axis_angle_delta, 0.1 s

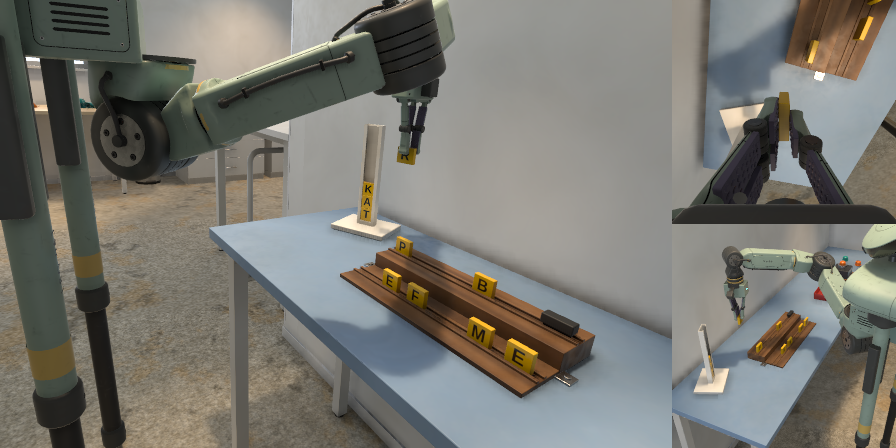R 715 121 1011, 0 -1 -100, -88 -47 1, 9. Base. Camera 248 -659 1127, 36 88 -32, 93 -36 6

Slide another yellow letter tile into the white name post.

position: 0.2 3.8 3.6; rotation: 0.06 -0.11 0.99 4.0; gripper: 0.0
base: 0.0 0.0 0.0
